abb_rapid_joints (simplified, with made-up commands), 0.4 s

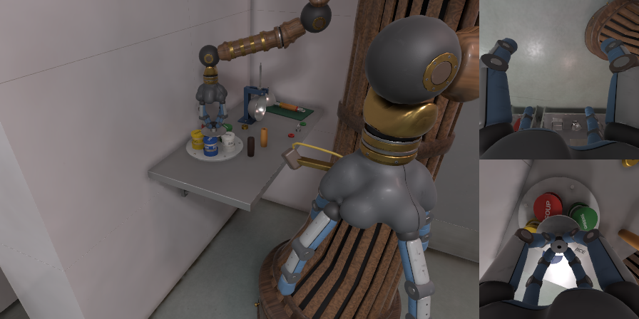R joints -36 -22 53 89 18 -76 -142, 346 -493 118, 0 0 -100, -55 84 0, 30, tips 0 -24 179, 24 -1 178, 1 25 178, -25 1 178. L joints -62 -41 71 116 39 -98 93, 397 516 362, 0 0 -100, 0 -100 0, 195, tips 0 110 179, 110 0 179, 0 -110 179, -110 0 179. Torso joints 745. Base. Camera 657 767 733, -27 -80 -53, -95 33 -1
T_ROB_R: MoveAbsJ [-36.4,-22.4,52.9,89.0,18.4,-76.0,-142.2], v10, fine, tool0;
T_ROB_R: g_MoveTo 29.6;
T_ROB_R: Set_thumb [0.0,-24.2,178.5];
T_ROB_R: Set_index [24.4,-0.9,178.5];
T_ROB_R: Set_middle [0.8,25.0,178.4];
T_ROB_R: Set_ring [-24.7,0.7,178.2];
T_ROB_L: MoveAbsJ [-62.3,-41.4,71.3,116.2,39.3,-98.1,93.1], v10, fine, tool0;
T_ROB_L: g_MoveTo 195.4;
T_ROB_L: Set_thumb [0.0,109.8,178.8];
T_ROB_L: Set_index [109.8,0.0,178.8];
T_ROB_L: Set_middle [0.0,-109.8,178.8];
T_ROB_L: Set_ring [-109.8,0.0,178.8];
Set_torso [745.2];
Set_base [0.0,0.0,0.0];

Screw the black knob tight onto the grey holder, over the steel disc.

T_ROB_R: MoveAbsJ [-21.7,-16.4,47.4,88.8,12.2,-78.2,-103.4], v150, fine, tool0;
T_ROB_R: g_MoveTo 14.9;
T_ROB_R: Set_thumb [0.0,-16.8,174.3];
T_ROB_R: Set_index [12.1,-1.3,172.5];
T_ROB_R: Set_middle [0.0,12.8,172.5];
T_ROB_R: Set_ring [-12.1,0.7,172.3];
Set_base [-0.1,0.0,0.0];
